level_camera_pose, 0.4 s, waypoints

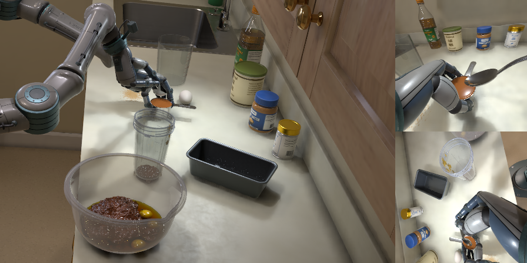R -9 728 1525, 81 39 44, -7 81 -59, 0, tips 14 41 122, 21 53 121, 4 50 123, -12 55 117, -27 63 107. L 17 882 1684, 38 85 -35, -75 7 -66, 59, tips 15 -11 123, 21 -85 123, 4 -84 123, -12 -78 120, -28 -79 107. Camera 916, 7 49 87, 99 -14 0
R498682631581539544493581441000t500500500i500500500m500500500r500500500l500500500 L504720671538585465425507434059t500500500i500500500m500500500r500500500l500500500

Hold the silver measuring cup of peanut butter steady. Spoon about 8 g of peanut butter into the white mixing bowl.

R498682631581539544493581441001t502535479i499479490m503479485 L504721671538586465426506433044t499489498i499512500m500503500
